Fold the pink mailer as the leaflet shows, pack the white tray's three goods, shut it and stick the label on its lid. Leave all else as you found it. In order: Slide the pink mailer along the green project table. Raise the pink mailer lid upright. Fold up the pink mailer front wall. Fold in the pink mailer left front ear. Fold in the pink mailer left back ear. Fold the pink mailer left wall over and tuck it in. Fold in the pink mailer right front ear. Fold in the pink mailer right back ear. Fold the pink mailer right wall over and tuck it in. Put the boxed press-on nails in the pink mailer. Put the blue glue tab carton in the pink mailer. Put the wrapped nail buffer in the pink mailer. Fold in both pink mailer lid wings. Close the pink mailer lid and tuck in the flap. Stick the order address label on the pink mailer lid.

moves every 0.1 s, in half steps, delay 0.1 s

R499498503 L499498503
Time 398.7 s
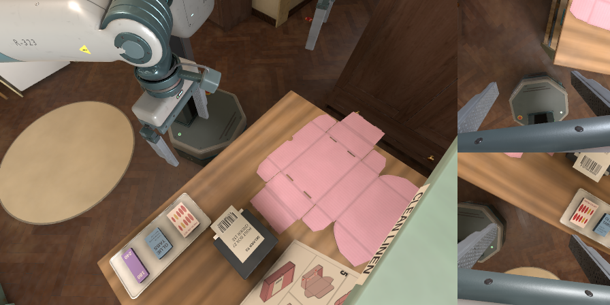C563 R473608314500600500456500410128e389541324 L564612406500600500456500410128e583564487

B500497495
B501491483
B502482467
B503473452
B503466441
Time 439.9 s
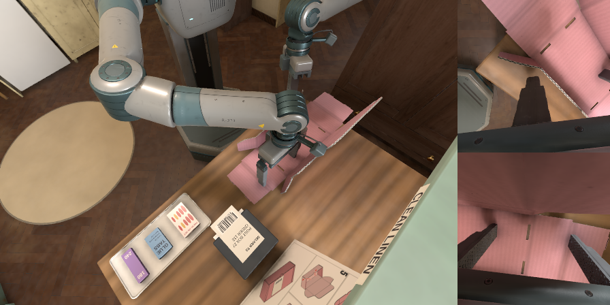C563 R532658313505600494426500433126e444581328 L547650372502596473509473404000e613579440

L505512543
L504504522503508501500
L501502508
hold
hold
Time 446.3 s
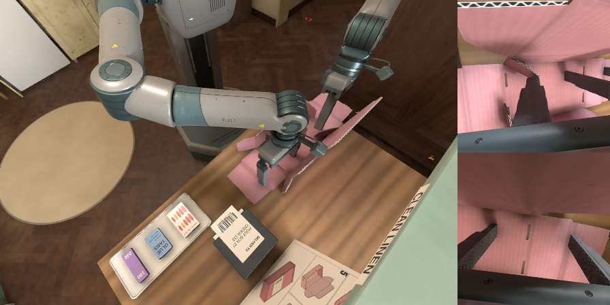C563 R532658314505600494427500432126e444580328 L565644343483592464439462431000e615581443

L565472604534518475500
L577500609529516479500
L584530604524512485500
L587550595521508488500
L586564588518504491500e527524558
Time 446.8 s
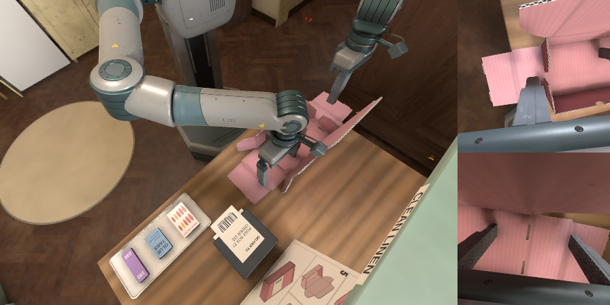C563 R532658314505600494427500432126e445580328 L577638363495599486427487433000e617572448

L586570580517500494500e524526555
L577568574516500497500
L566558561514500497500
L544538542
hold
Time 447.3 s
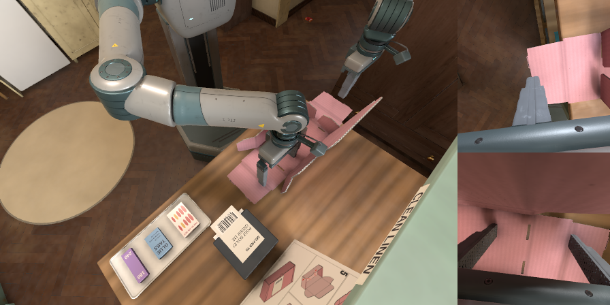C563 R532658314505600494427500432126e444580328 L594651379499600498425498434000e622577460

hold
hold
hold
L494512502501498497500
L491524503
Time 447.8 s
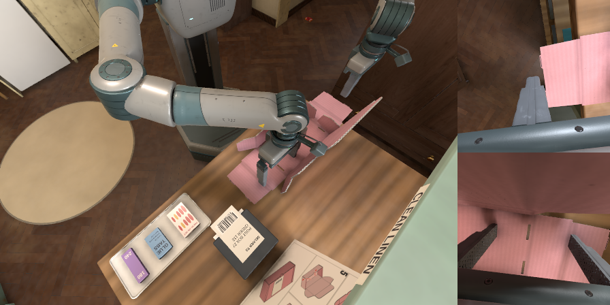C563 R532658314505600494427500432126e444580328 L597654382500600500425500434000e623578462

L490532501
L491528499500498500500
L489518493
L485508488
L485494488
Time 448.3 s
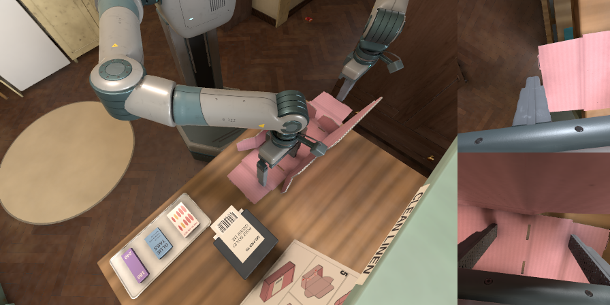C563 R532658314505600494427500432126e444580328 L595659381500600500426500433000e623580461

L491482493
L494474494
L492466494
L488462491
L486456490
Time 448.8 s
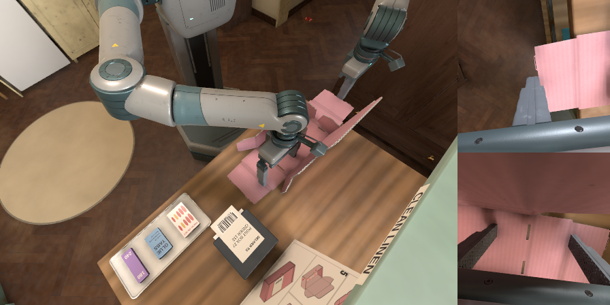C563 R532658314505600494427500432126e444580328 L594656380501600501426501432000e622579459

L481456483
L475456477
L467464472e486478467
L463472467
L457484462
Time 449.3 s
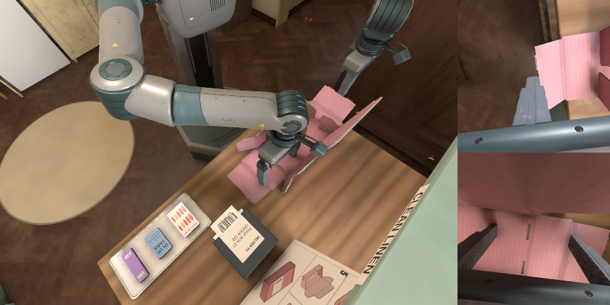C563 R532658314505600494427500432126e444580328 L591648378501600501426501433000e621575456

L454492459
L454492459
L459476463498500501512
L463464468
L467460472500500500530
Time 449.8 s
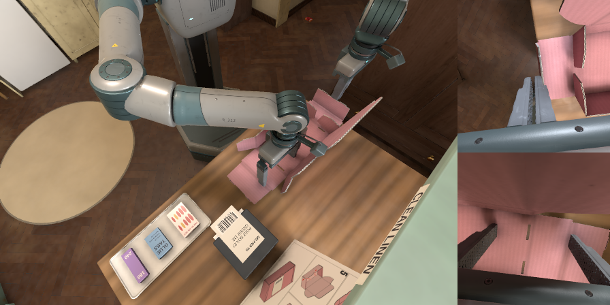C563 R532658314505600494427500432126e444580328 L582644370501600500426501433012e617573447

L467462472
L466468470500500500523
L462478465
L456488460498500501508
L450500456
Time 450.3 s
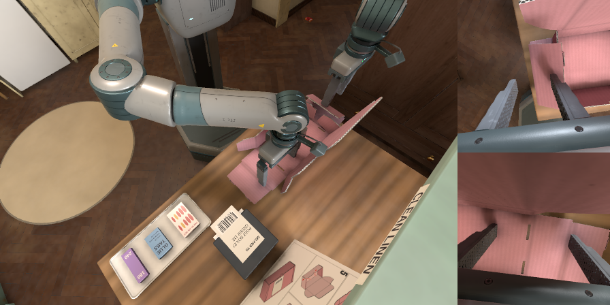C563 R532658314505600494427500432126e444580328 L575637363501600501426501433066e613569440

L448510455e463498443
L451522458e464504445
L458532464e468512452
L470540475e479526465
L481546483497500499496
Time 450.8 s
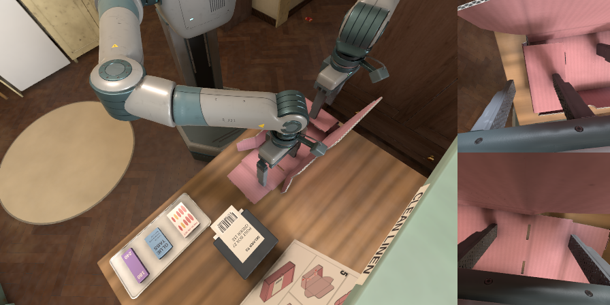C563 R532658314505600494427500432126e445580328 L566641355501600500426501433066e606569430

L491550493490500489500
L496548499477500478489
L498546505468500471500
L499538509463500468488
L501532510463502467500
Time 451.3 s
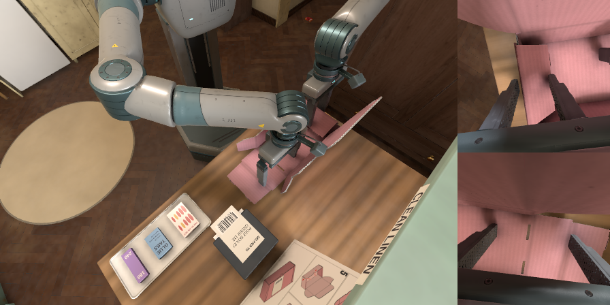C563 R532658314505600494427500432126e444580328 L564650353512598487426500432043e606573429

L506534517465502466490
L509534518468500463490
L509534520471500466490
L512534521483500476490
L512534523495500487490
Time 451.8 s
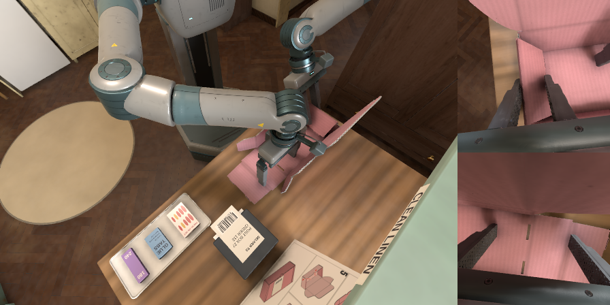C563 R532658314506600494427500432126e445580328 L564650354534584459426497433037e607573431

L514534523506500494490
L514532521512500498490
L514530521513498500490
L512530521513498500500
hold
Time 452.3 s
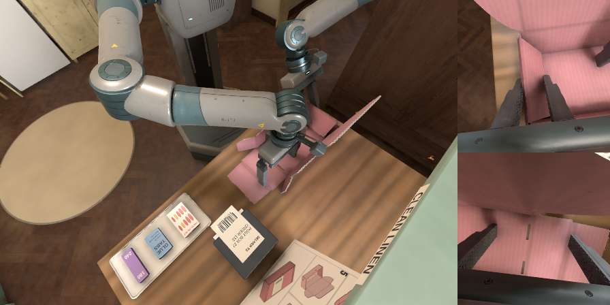C563 R532658314505600494427500432126e445580328 L564651354537581455426496433034e607574431

L511528519
L511526519512500498490
hold
L510524518512500498490
L510524518512498498490
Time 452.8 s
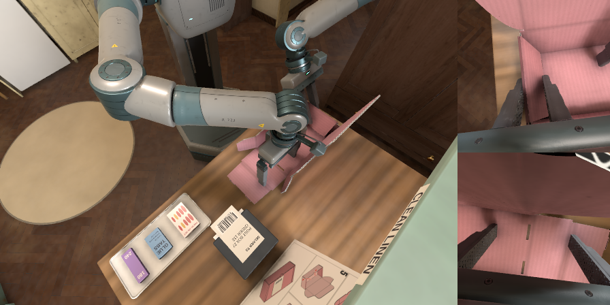C563 R532658314505600494427500432126e445580328 L564652354537581455426497433030e607575431

L510522518510498499490
L509522518
hold
L508520516511500500500
L508520516511500500490
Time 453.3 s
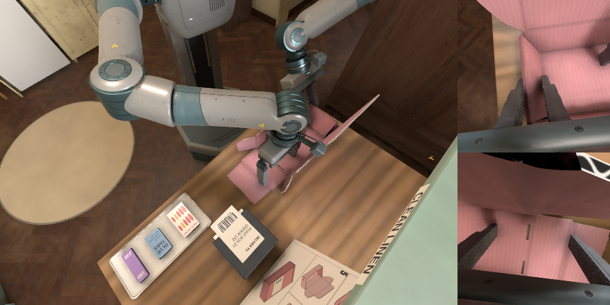C563 R532658314505600494427500432126e445580328 L565652355538581455426497433028e607575431

hold
L507518514508500499490
L507518514508500499490
L507518514508500499490
hold
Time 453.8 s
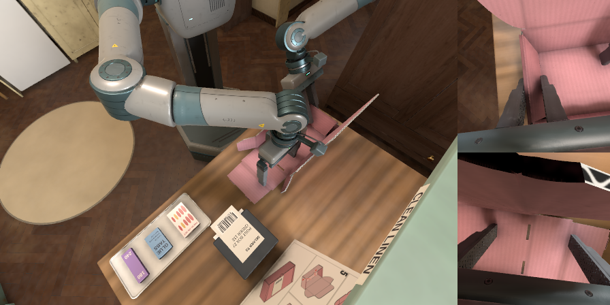C563 R532658314505600494427500432126e445580328 L565653355537582456426498433024e607575431

L505516513
hold
L505516513509498501490
hold
L504514511508500499490
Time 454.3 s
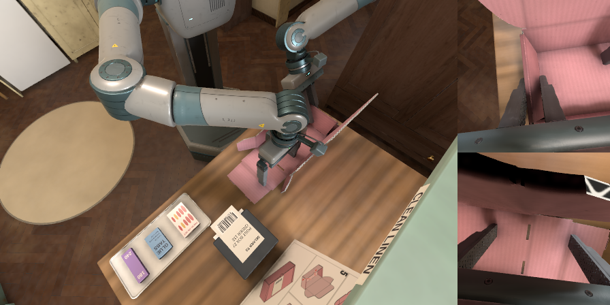C563 R532658314505600494427500432126e445580328 L565653355538582457426498433021e607575431

L504514511508500499490
L501512510506500500490
L501512510
hold
hold
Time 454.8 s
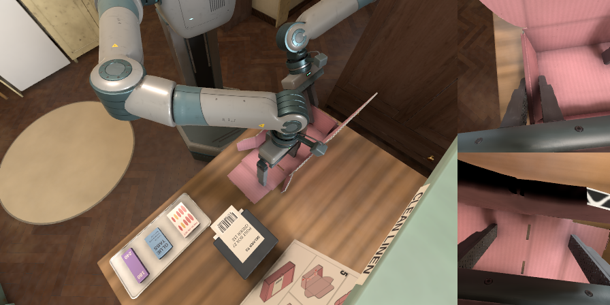C563 R532658314505600494427500432126e445580328 L565653356537582457426498433018e607575431

hold
hold
hold
hold
hold
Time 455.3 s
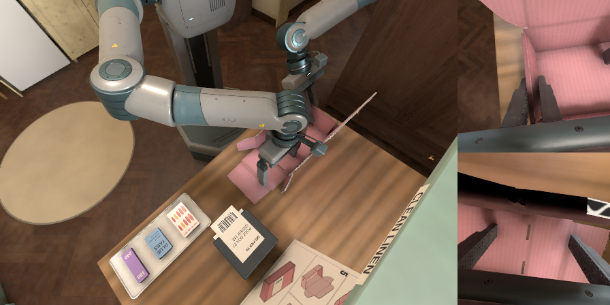C563 R532658314505600494427500432126e445580328 L566653356538582457426499433017e607575431

L501510508506500500500
hold
hold
hold
L500510506506500500490
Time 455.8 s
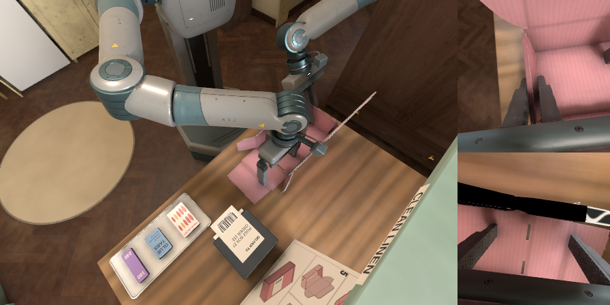C563 R532658314505600494427500432126e445580328 L566653356538582457426499433015e607575431

hold
L498510505506500500493
L495508504
hold
L497502503
L496496501
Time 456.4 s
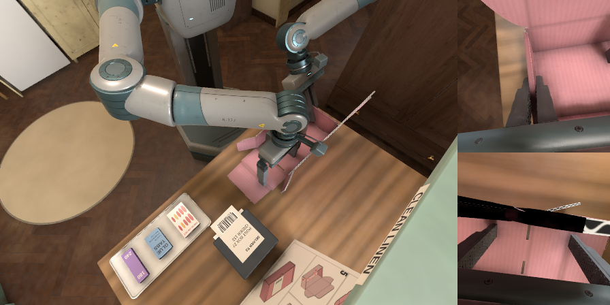C563 R532658314505600495427500432126e445580328 L566654356538582458426500433009e607575431

L498492501
L497486499
L499486498503500501500
hold
hold
hold
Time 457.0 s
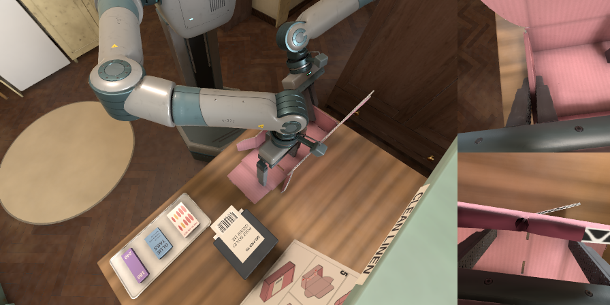C563 R532658314506600495427501432126e444580328 L566653356539583459426501433009e607574430

hold
R494480502 L498500501
R494440506498498505484 L498504501
R507400521 L498506501
R527380539496498501468
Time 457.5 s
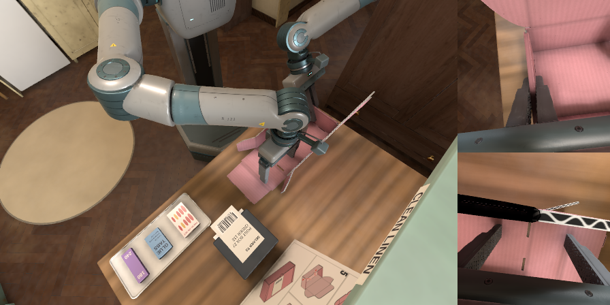C563 R531654314504600495427500432110e444579328 L566653356538583460426501433009e607574430

R550398563498500501500
R570426579498500501466e576458530
R584448587e587468537
R591458595502500499470e598478542
R603468604509500495500e592492544
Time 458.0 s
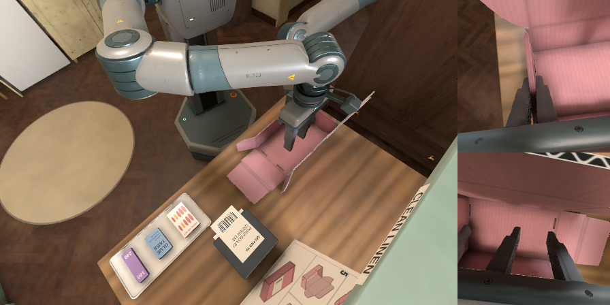C563 R544636327504600494427498432032e454568332 L566653356538583459426501433009e607574431

R609478610517500488481e589504543
R611492609522502484500
R603506599523502481500
R574530571520502484500
R543548542
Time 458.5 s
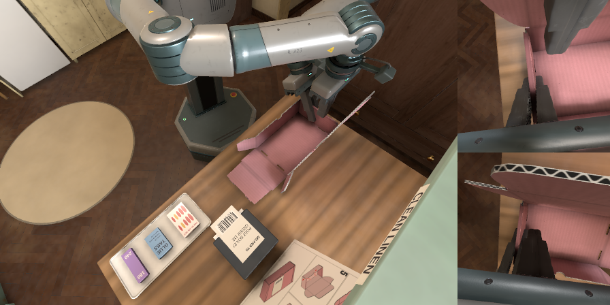C563 R564633346511599504427511433000e471569341 L566653356538583459426501433009e607574431

R515552518
R502544506
R494536500
R492530496
R492536494
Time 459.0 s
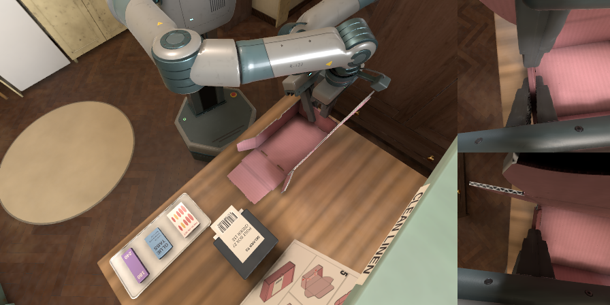C563 R569641352515598509427518434000e474576341 L566654356538583459426500433009e607575431

R491542493
R491544493
hold
R491544493497500503500
hold
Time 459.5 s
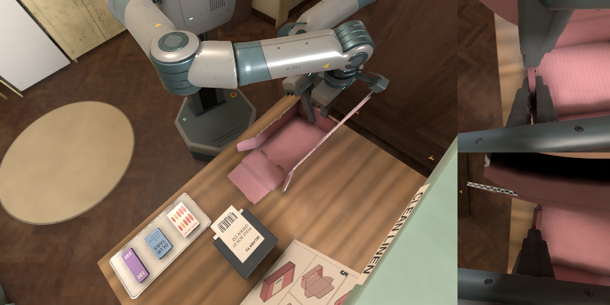C563 R569641352517598511428520434000e473577341 L566654356538583459426500433009e607575431

hold
hold
hold
R488546491 L499496503500500500504
R488548491
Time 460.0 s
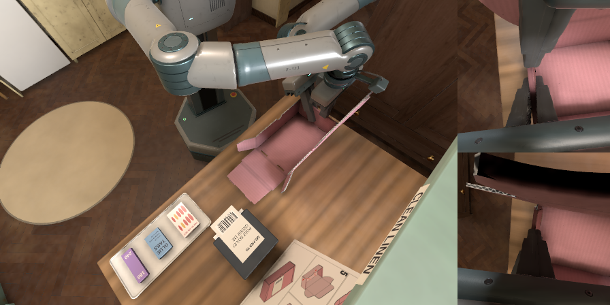C563 R569641352517598511428520434000e473577340 L566654356538583459426500433009e607575431

hold
hold
hold
L501500497502500499495
hold
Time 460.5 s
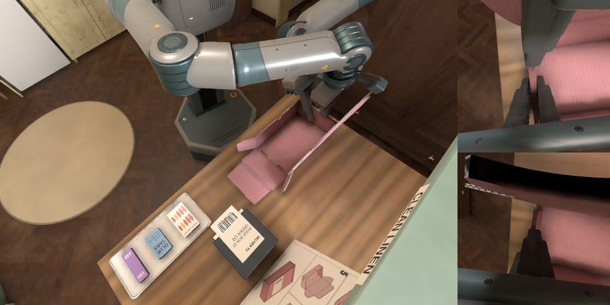C563 R569642352518598511428521434000e473578340 L566653357538583459426500433013e607575431

hold
hold
hold
hold
hold
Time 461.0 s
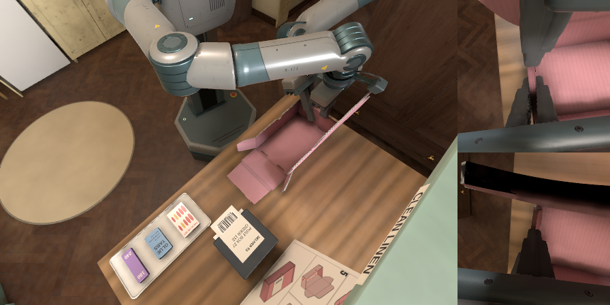C563 R569642352518598512428521434000e473578340 L566653357538583459426501433009e607575430

hold
L501500497500500500497
L501498497500500500505
R488546491 L501498497500500500504
R488548489
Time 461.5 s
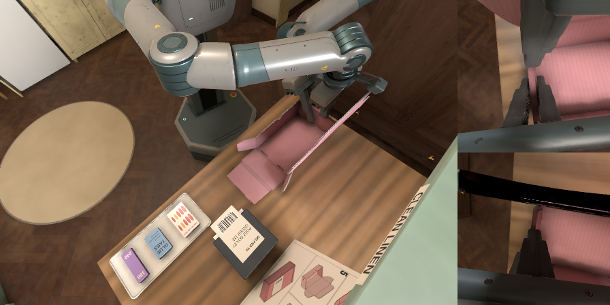C563 R569642352518598511428521434000e473578340 L566653357538583459426501433014e607575430

hold
hold
L499502498
L499502498501500502495
hold
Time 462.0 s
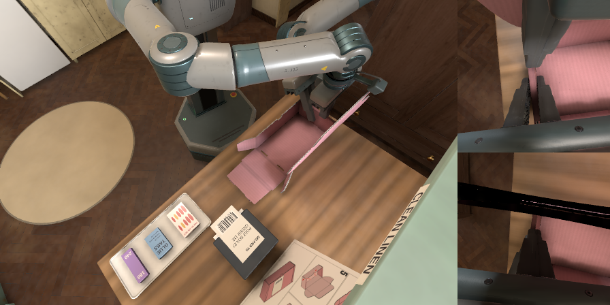C563 R569642351518598512428521434000e473578340 L566653357538583459426501433013e607575431

hold
L500502500500500500500
L500502500500500500497
L500500500500500500505
hold
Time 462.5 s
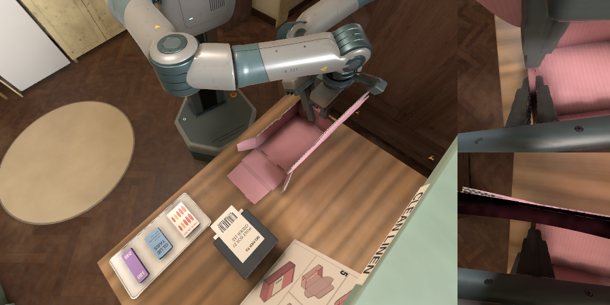C563 R569642351518598512428521434000e473578340 L566653356538583459426501433009e607575430

hold
hold
hold
hold
R488510489e501490502 L500500500500500500504
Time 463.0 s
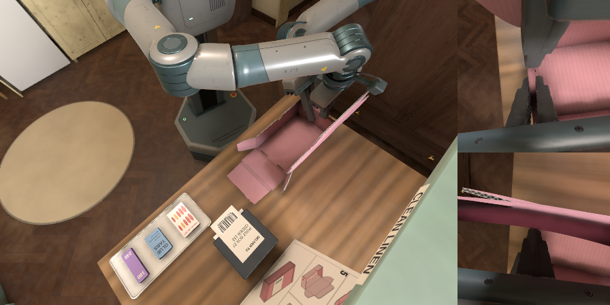C563 R569642351518598512428521434000e473578340 L566653356538583459426501433009e607575430

R481478488 Le500494500
R449462471495500504500
R417448457498500501500
R376454438502498499500
R347472427504498501500
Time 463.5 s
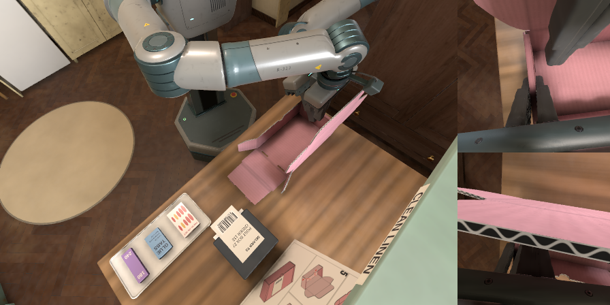C563 R561637346516598510427519434000e467574337 L566653356538583459426500433009e607574430

R329490429506500500500e338506443
R321498444507500502500
R319504475
R321510504
R335528525
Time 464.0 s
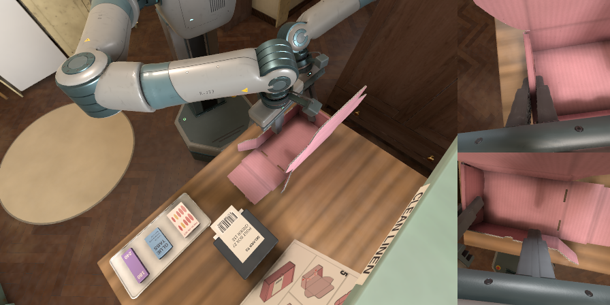C563 R527635335516598513428521434000e434574326 L566653356538583459426501433009e607574431

R358550531e365530495
R406580523e413540499
R451596507
R483576470
R500542434502500499500
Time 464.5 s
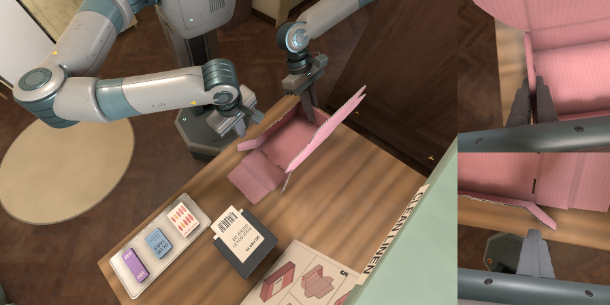C563 R504648338516598514428521434000e409580325 L566653356538583459426501433009e607574431

R522514412
R548502413501500497500
R580504438501500497500
R599510469503500497500e598512501 L501500502
R603518508e601512504
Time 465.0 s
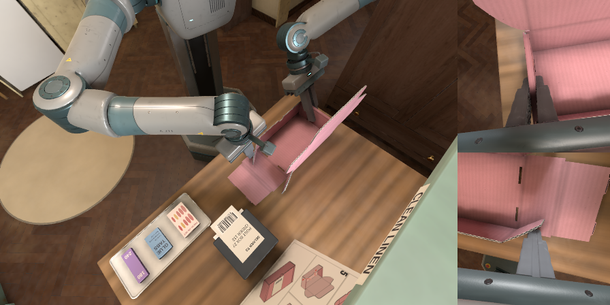C563 R513652323517597516428523435000e415585325 L566653356538583460427501432009e607574431

R594522537501500496500e585510506
R569520556e560514506
R543512561
R520506563501500497500
R504506560
